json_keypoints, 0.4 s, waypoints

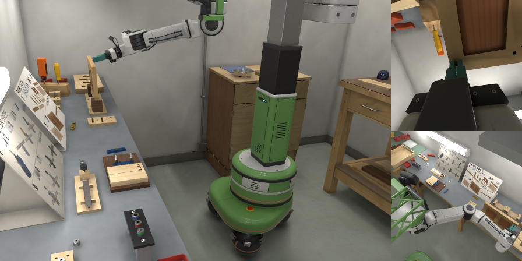R 852 -489 230, 96 1 -28, -1 100 0, 7. Base. Camera 1001 1582 622, -33 -86 -38, -94 35 4
{"arm": {"points": [737.1, -489.8, 263.7, 852.3, -502.2, 229.7, 852.1, -475.6, 229.6]}, "base": [0.0, 0.0, 0.000]}

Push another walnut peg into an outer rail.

{"arm": {"points": [750.8, -489.1, 264.9, 865.5, -498.2, 229.4, 865.4, -478.2, 229.4]}}
